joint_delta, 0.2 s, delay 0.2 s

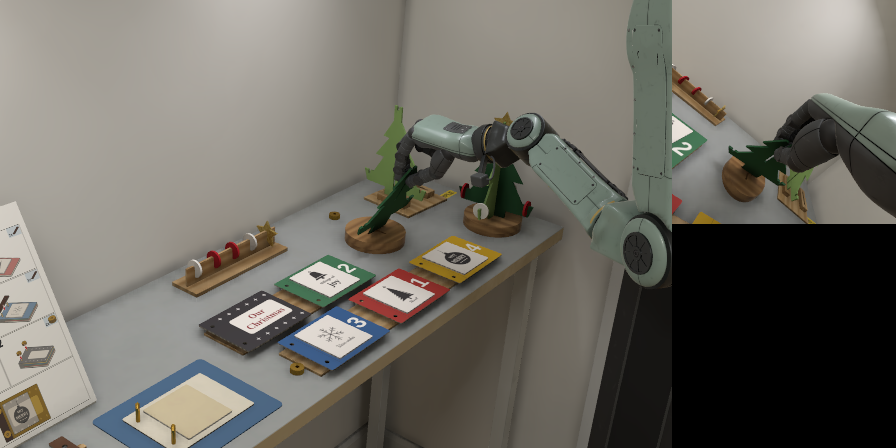R joints 91 -23 123 41 -41 -52, 191 -415 164, 17 -52 -84, 48 -70 53, 0, tips 20 47 148, 30 64 150, 8 63 150, -13 52 67. Torso joints 765. Camera 979 1017 862, -37 -82 -44, -92 39 5

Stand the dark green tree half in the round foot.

R438590521304343696500t501522491i498489496m500488494r500500500
